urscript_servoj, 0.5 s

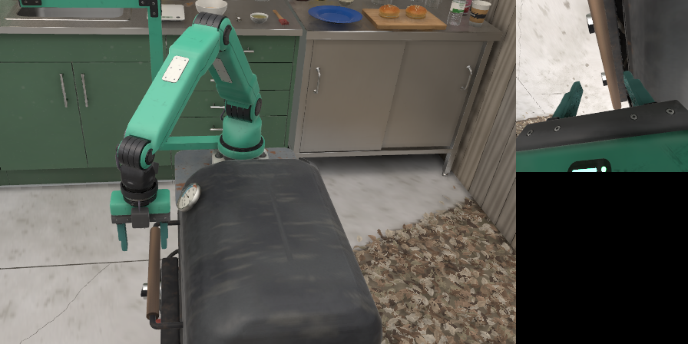R joints 29 33 84 63 -29, 461 -257 961, 0 0 -100, 0 100 0, 68. Camera 1257 -181 1688, -81 15 -57, 14 99 6
servoj([0.5094, 0.5807, 1.4588, 1.1005, -0.5080])
rq_move(97)

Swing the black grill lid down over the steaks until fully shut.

servoj([0.5338, 0.5645, 1.3680, 1.2099, -0.5326])
